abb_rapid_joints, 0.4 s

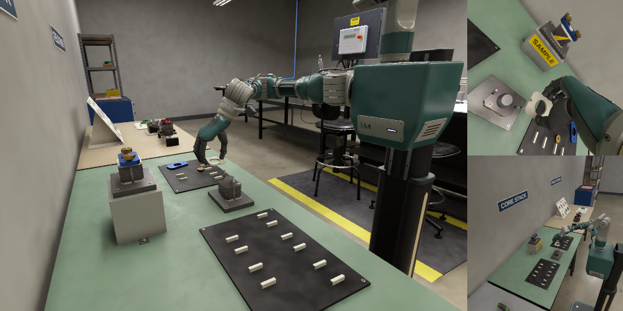R joints 84 77 -83 126 58 -77 48, 472 -291 123, -7 -18 -98, 100 0 -7, 43, tips 14 18 124, 21 76 125, 4 77 125, -13 72 122, -28 72 109. Torso joints 692. Base. Camera 781 460 390, -43 -85 -31, -89 46 -3
MoveAbsJ [83.8,77.4,-83.3,125.8,58.2,-76.6,48.0], vmax, fine, tool0;
g_MoveTo 43.3;
Set_thumb [14.4,18.0,124.5];
Set_index [21.2,76.0,125.3];
Set_middle [3.9,76.6,125.5];
Set_ring [-12.9,72.2,121.6];
Set_little [-27.8,71.7,109.1];
Set_torso [692.3];
Set_base [0.0,0.0,0.0];

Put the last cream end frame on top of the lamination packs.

MoveAbsJ [85.0,66.8,-84.8,129.2,58.1,-87.5,60.6], vmax, fine, tool0;
g_MoveTo 28.4;
Set_thumb [15.7,33.6,121.4];
Set_index [20.9,67.1,124.0];
Set_middle [3.8,71.5,124.5];
Set_ring [-12.9,71.6,121.5];
Set_little [-27.7,71.6,109.1];
Set_torso [691.1];
Set_base [0.0,0.1,0.0];
